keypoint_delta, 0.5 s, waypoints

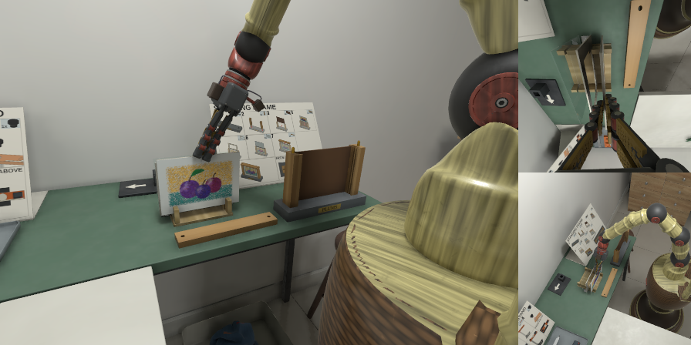R -133 198 674, -42 89 -17, 43 3 -90, 3. Base. Camera 1163, 1 35 94, 100 -3 0

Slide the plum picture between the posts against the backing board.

R522351505503500495499499503 B500500500
